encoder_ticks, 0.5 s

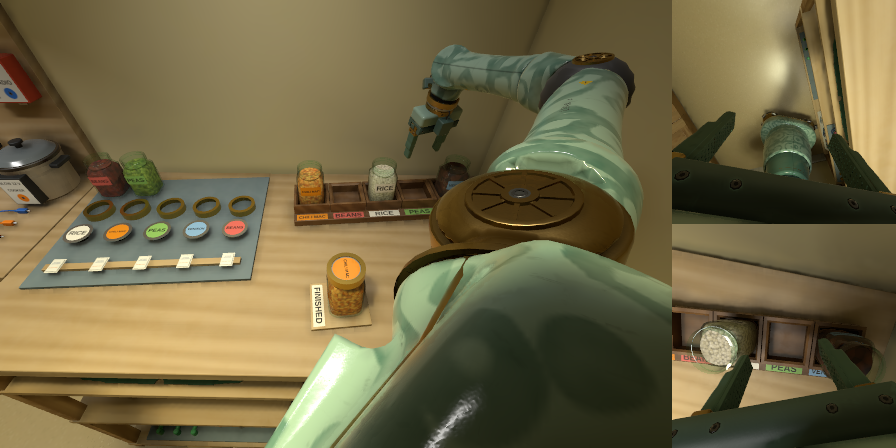R joints 76 102 -88 64 123 -80 19, 244 -779 175, 15 -11 -98, -59 -81 0, 79. L joints 62 -23 21 65 40 -164 66, 570 149 186, -3 0 -100, 0 -100 0, 110. Torso joints 400. Base. Head -59 45. Camera 87 -70 580, 36 -61 -70, -86 -51 0
2918,3211,1052,2771,3452,1141,2267,79,2754,1782,2282,2788,2508,181,2801,110,400,0,0,2048,1373,2556

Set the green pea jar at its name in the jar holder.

2904,3071,1151,2810,3359,1074,2493,79,2754,1782,2282,2788,2508,180,2801,110,400,0,0,2048,1374,2556
